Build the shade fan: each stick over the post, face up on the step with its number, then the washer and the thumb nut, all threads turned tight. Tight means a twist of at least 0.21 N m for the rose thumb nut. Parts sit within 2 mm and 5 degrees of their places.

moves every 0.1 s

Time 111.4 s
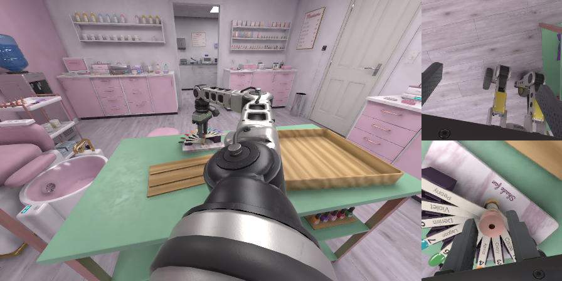C531 R491590409500600500459500409035e535533352 L388522189500600500525500597110e439487142 E424531

R500500500500446500500
R500500500500444500500
R500500500500444500500
R500500500500444500500
R500500500500444500500
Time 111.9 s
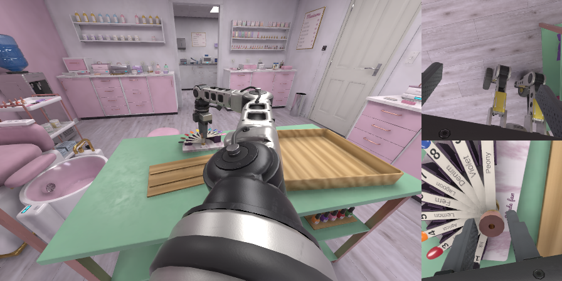C531 R492590409500600500558500418035e535533352 L388522189500600500525500597110e439487142 E424531

R500500500500444500500
R500500500500444500500
R500500500500444500500
R500500500500444500500
R500500500500444500500
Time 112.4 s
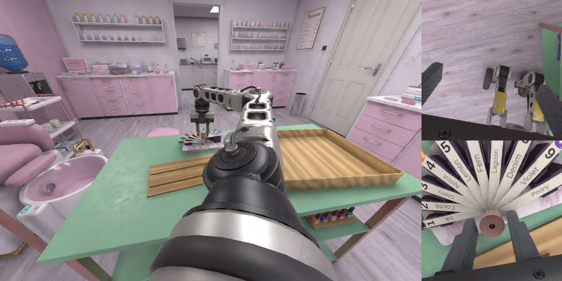C531 R491590409500600500599500511035e536532352 L388522189500600500525500597110e439487142 E424531

R500500500500444500500
R501500500500444500500
R500500500500445500500e500504501
R500500500500445500500
R500500500500444500500
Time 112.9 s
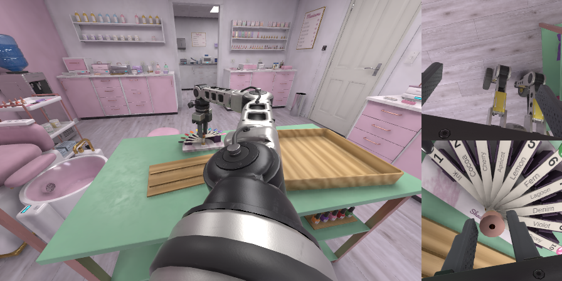C531 R491590409500600500540500592035e535533352 L388522189500600500525500597110e439487142 E424531

R500500500500444500500
R500500500500444500500
R500500500501444500500
R500500500501444500500
R500500500500444500500
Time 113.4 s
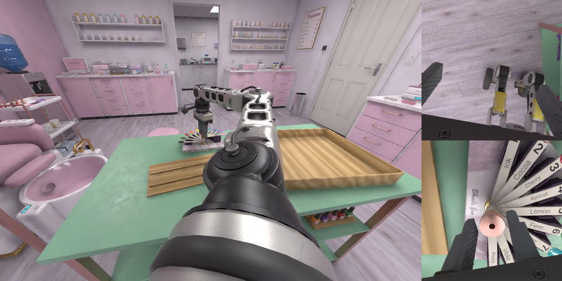C531 R492589409500600500440500580035e536533352 L388522189500600500525500597110e439487142 E424531

R500500501500444500500
R500500501500444500500
R500500500500444500500
R500500500500448500500
R500500500500468500500
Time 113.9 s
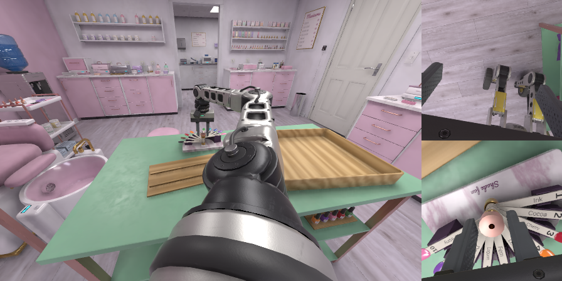C531 R492589409500600500401500489035e535533352 L388522189500600500525500597110e439487142 E424531

R500500500500489500465
hold
hold
hold
R500500500500504500500
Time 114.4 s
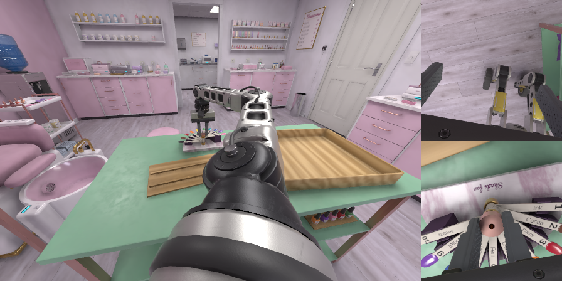C531 R492590409500600500402500480025e535533352 L388522189500600500525500597110e439487142 E424531

R500500500500523500500
R500500500500544500500
R500500500500554500500
R500500500500556500500
R500500500500556500500e501503500
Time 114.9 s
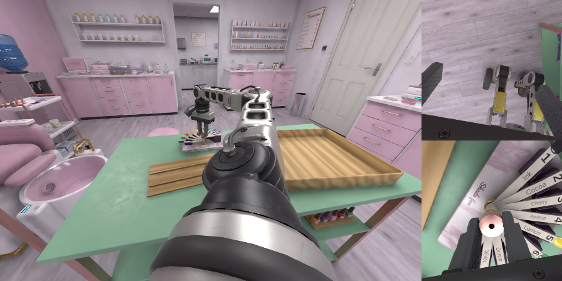C531 R492590409500600500421500561025e535532352 L388522189500600500525500597110e439487142 E424531

R500500500500556500500
R500500500500556500500
R500500500500556500500
R500500500500556500500
R500500500500556500500
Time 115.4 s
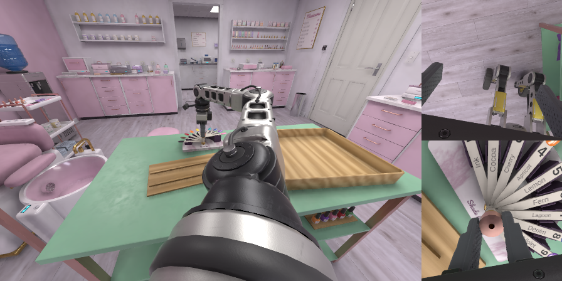C531 R492589409500600500514500599025e536532352 L388521189500600500525500597110e439486142 E424531

R500500500500556500500
R499500500499556500500
R499500500499556500500
R500500500499556500500
R500500500500556500500
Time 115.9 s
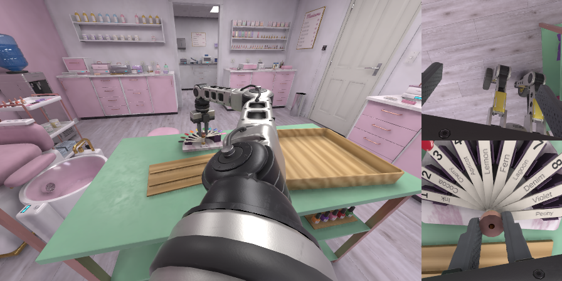C531 R492589409500600500593500536025e535532352 L388521189500600500525500597110e439486142 E424531

R500500500500556500500
R500500500499556500500
R500500500499556500500
R500500500500556500500e500504500 Le500500499
R500500500500556500500
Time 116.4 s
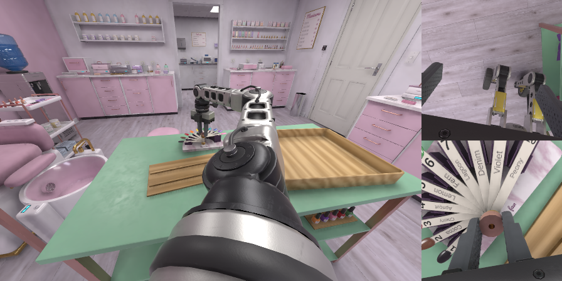C531 R492589409500600500577500436025e535532352 L388521189500600500525500597110e439486142 E424531

R500500500500556500500
R500500500500556500500
R500500500500556500500
R500500500500556500500
R500500500500556500500
